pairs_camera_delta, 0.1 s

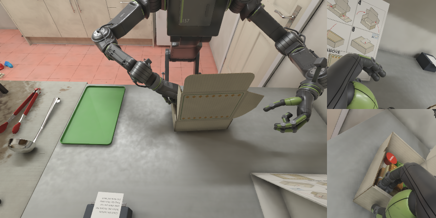R 44 -33 723, 11 63 77, 99 -11 -5, 16, tips 16 32 124, 23 63 125, 7 63 124, -10 40 66, -21 39 59. L 374 28 535, -89 33 31, -6 -76 64, 57, tips 15 -11 124, 24 -83 125, 7 -83 125, -10 -40 66, -21 -39 59. Base. Camera 588, 1 -63 -77

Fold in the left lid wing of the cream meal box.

R: position x=+0 y=-1 z=+0 grip=+4 thumb thumb_x=+0 thumb_y=-2 thumb_z=+1 index index_x=+0 index_y=+2 index_z=+1 middle middle_x=+0 middle_y=+2 middle_z=+1 ring ring_x=+0 ring_y=+0 ring_z=+1 little little_x=+0 little_y=+0 little_z=+1 | L: position x=+0 y=+0 z=+0 thumb thumb_x=+1 thumb_y=+0 thumb_z=-1 index index_x=+0 index_y=+1 index_z=+0 middle middle_x=+0 middle_y=+0 middle_z=+0 ring ring_x=+0 ring_y=+0 ring_z=+0 little little_x=+0 little_y=+0 little_z=+0 | base forward=+0 left=+0 turn_left=+0.0
